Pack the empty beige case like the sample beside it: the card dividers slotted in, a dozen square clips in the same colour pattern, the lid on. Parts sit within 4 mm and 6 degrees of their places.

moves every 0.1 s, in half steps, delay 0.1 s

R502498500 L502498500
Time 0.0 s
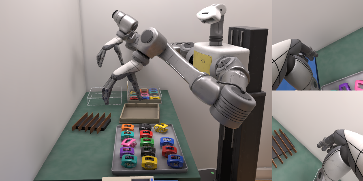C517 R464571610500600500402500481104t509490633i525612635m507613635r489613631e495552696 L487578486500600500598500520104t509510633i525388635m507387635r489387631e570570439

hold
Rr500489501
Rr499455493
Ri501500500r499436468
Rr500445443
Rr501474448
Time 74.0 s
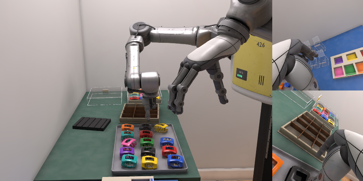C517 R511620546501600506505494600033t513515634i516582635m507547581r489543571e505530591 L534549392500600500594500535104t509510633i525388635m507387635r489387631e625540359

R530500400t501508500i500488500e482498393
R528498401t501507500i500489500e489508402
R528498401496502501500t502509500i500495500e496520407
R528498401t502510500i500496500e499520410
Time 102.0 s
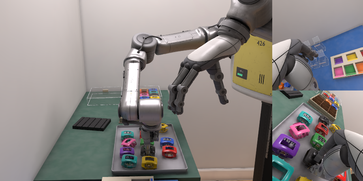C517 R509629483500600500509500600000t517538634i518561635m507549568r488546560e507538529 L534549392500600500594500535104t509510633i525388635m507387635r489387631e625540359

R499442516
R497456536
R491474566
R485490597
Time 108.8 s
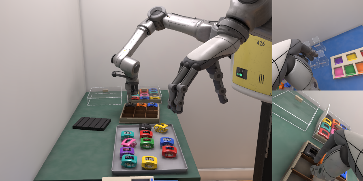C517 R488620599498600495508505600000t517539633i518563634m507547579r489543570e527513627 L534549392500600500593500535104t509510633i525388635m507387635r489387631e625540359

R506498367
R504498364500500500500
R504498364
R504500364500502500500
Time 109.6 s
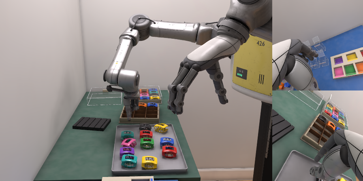C517 R489620540500600498509502600006t516535634i517566635m507547581r489543572e503521582 L534549392500600500594500535104t509510633i525388635m507387635r489387631e625540358

R504498368
R504498368500500502500
R504500368
R504502368500500500500
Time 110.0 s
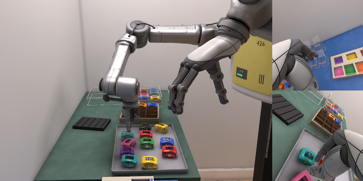C517 R490620510500600499510501600006t516535634i517566635m507547581r489543572e501527555 L534549392500600500594500535104t509510633i525388635m507387635r489387631e625540358

R503506370
R503508372
R501508390500500502500
R501506414
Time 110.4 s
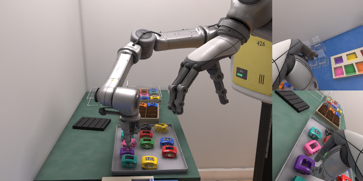C517 R491621480501600500510500599006t516535634i517566635m507547581r489543572e507535528 L534549392500600500594500535104t509510633i525388635m507387635r489387631e625540358

R500504449
R500502478
R499500496
hold
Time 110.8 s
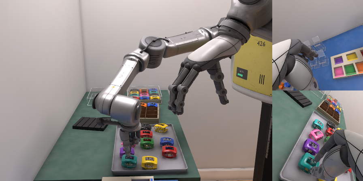C517 R491622467500600501510499599006t516535634i517566635m507547581r489543572e514540514 L535549392500600500594500535104t509510633i525388635m507387635r489387631e625540359

hold
hold
hold
hold
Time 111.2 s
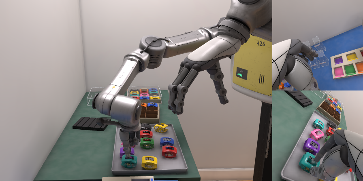C517 R491622466500600500510500600006t516535634i517566635m507547581r489543572e514540514 L534549392500600500594500535104t509510633i525388635m507387635r489387631e625540359

R500498508
hold
hold
hold
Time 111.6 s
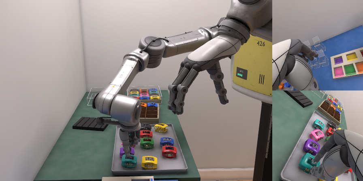C517 R491622467500600500510500600006t516535634i517566635m507547581r489543572e514540515 L534549392500600500594500535104t509510633i525388635m507387635r489387631e625540359

R502506502
R503516505500498500500
R503528505
R502532502
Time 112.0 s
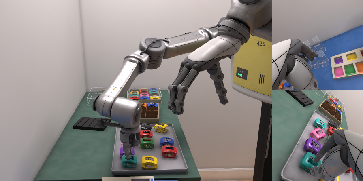C517 R491625467500600500509500600006t516535634i517566635m507547581r489543572e514541514 L534549392500600500594500535104t509510633i525388635m507387635r489387631e625540359

R502526502
R503516505
R501506504
R502500502
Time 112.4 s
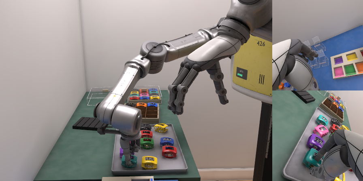C517 R491630467500600500509500600006t516535634i517566635m507547581r489543572e515545513 L534549392500600500594500535104t509510633i525388635m507387635r489387631e625540359

hold
Rt501503500i500499500
Rt501506500i500496500
hold
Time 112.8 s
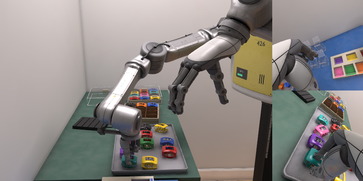C517 R491631467500600500509500600004t516536634i517566635m507547581r489543572e515545513 L534549392500600500594500535104t509510633i525388635m507387635r489387631e625540359

Rt501505500i500496500
Rt500503499i500498499m500500499
Rt500507497i501493497m500500497r500501498
Rt501511496i502489496m500500496r500500497
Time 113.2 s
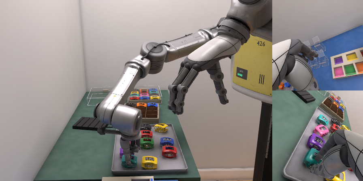C517 R491630467500600500509500600001t517539635i517564636m507547580r489543572e515545513 L534549392500600500594500535104t509510633i525388635m507387635r489387631e625540359

Rt501511496r500500497
Rt501511497m500500497r500500497
Rt501510497m500500497r500500497
Rt500510497m500500497r500500497
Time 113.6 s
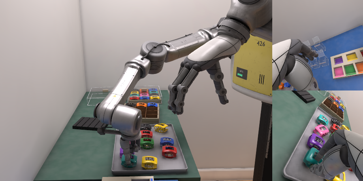C517 R491631467500600500509500600000t517540634i517563635m507547576r489544568e515545513 L534549392500600500594500535104t509510633i525388635m507387635r489387631e625540359

Rt500510497m500500497r500500497
Rt500510497m500500497r500501497
Rt500510497m500500497r500501497
R502488502t500510497m500500497r500501497
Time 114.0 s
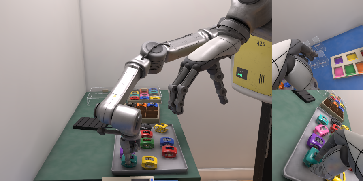C517 R491631467500600500509500600000t517540634i517563635m507547572r489544564e515545513 L534549392500600500594500535104t509510633i525388635m507387635r489387631e625540359

R502476502t500510497m500500497
R501454504t500510497m500500497r500501498
R502438509t500510497m500501498
R507446528t500510497r500502499
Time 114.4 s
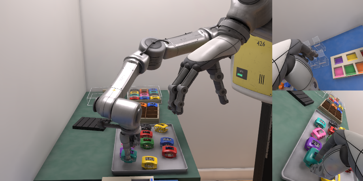C517 R491623467500600500509500600000t517540634i517563635m507548569r489545561e514541514 L534549392500600500594500535104t509510633i525388635m507387635r489387631e625540359

R510466551t500510497
R516484583t500510497
R523494611t500510497
R528498628500498500500t500510497e466466612
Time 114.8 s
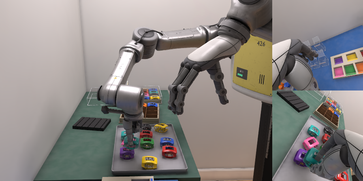C517 R494617480499600500509501600000t517540634i517563635m507548568r489547560e508533527 L534549392500600500594500535104t509510633i525388635m507387635r489387631e625540359

R529498634t500510497
R529498634500500498500t500510497
R529500634t500510497
R530502636500500498500t500510497
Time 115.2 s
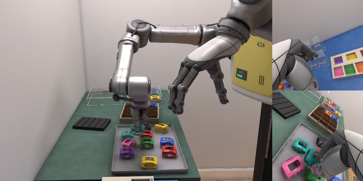C517 R500617509498600498508502600000t517540634i517563635m507548568r489547560e502525552 L534549392500600500594500535104t509510633i525388635m507387635r489387631e625540359

R530500636500498498500t500510497
R528500636500498498500t500510497
R528500636t500510497
R529500634500500498500t500510497e531478614
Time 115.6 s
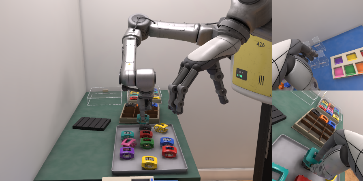C517 R506617538498600497506503600000t517540634i517563635m507548568r489547560e503521579 L534549392500600500594500535104t509510633i525388635m507387635r489387631e625540358

R529500634500500500500t500510497e539476612
R530502636t501510497e549480612
R531502634502498500500t501510497
R529504632t501510497
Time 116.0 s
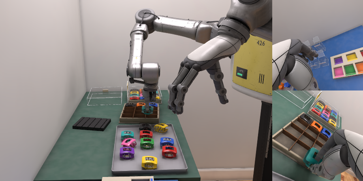C517 R512617567498600496506504600000t517540634i517563635m507548568r489547560e512515605 L534549392500600500594500535104t509510633i525388635m507387635r489387631e626540358

R528506628500498500500t501510497
R525504611t501510497
R519502587t501510497
R512502553t501510497
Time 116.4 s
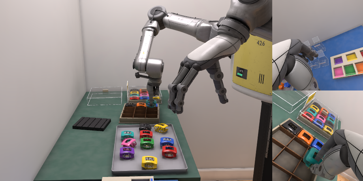C517 R517618593498600495505505600000t517540634i517563635m507548568r489547560e530512629 L534549392500600500594500535104t509510633i525388635m507387635r489387631e626540358

R507502526t501510497
R502500509t501510497
R502498502t501510497
Rt501510497
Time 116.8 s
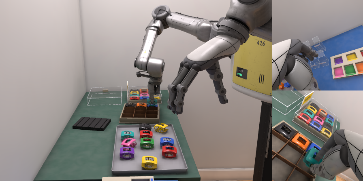C517 R518619598498600496505504600000t517540634i517563635m507548568r489547560e536512634 L534549392500600500594500535104t509510633i525388635m507387635r489387631e625540359

Rt501510497
Rt501510497
Rt501510497
R500498498t501510497
R501498496t501510497
Rt501510497
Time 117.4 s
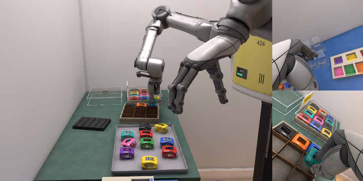C517 R518619598498600496505504600000t517540634i517563635m507548568r489547560e536512634 L534549392500600500594500535104t509510633i525388635m507387635r489387631e625540359

Rt501510497
Rt501510497
Rt501510497
R502502500t501510497
R504508501502500498500t501510497
R504518501504498499500t501510497
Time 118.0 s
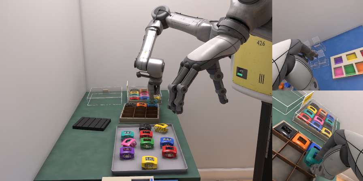C517 R518619598498600496505504600000t517540634i517563635m507548568r489547560e535512634 L534549392500600500594500535104t509510633i525388635m507387635r489387631e625540359

R502528500t501510497e472512476
R502534500t501510497
R502534500t501510497
R502528502t501510497
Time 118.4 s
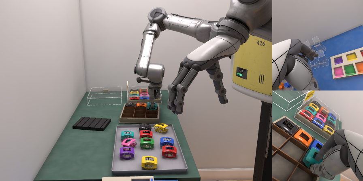C517 R519626598499600498504502600000t517540634i517563635m507548568r489547560e530515630 L534549392500600500594500535104t509510633i525388635m507387635r489387631e625540359

R502518502t501510497
R504508503t501510497
Rt501510497
Rt501510497
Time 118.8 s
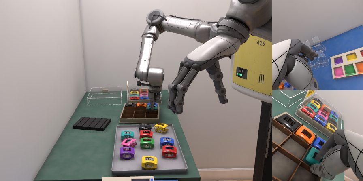C517 R519630598499600498504502600000t517540634i517563635m507548568r489547560e528517629 L534549392500600500594500535104t509510633i525388635m507387635r489387631e625540359

Rt501510497
Rt501510497
Rt500505498i500495498
R502500500t500501500i500499500
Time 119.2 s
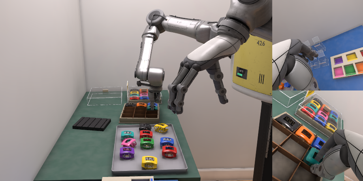C517 R519630598499600498504502600000t517540634i517563635m507548568r489547560e528517629 L534549392500600500594500535104t509510633i525388635m507387635r489387631e625540359

Rt500499500i500501500
hold
Rt500499500i500501500
Rt500499500i500501500
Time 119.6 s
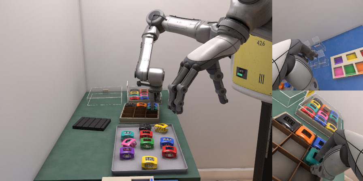C517 R519630598499600498504502600002t517539634i517565635m507548568r489547560e528517629 L534549392500600500594500535104t509510633i525388635m507387635r489387631e625540359

Rt500496500i500504500
Rt499495500
Ri499502500
Rm500500502r500499502
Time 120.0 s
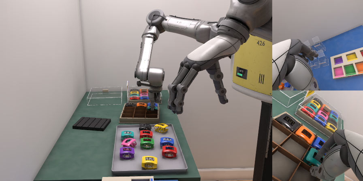C517 R519630598499600498504502600008t516535634i517569635m507548568r489547560e528517629 L534549392500600500594500535104t509510633i525388635m507387635r489387631e625540359

R502496500t500499500i500499500m500501503r500498504
R502494502t500499500i500499500m500500505r500497507
R501486504m499500505r500498507
R502474509m499498507r500499506
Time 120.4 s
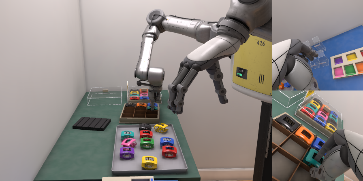C517 R519629598499600498504502600009t516533634i517568635m507549572r489544566e529517629 L534549392500600500594500535104t509510633i525388635m507387635r489387631e625540359

R504464511t500501500i500499500m499499507r500500504
R504460513t501506499i501495499m500499504r500500501
R502466498t500501500i500499500m500500503r500500501
R505478473t500503499i500497499m500500501
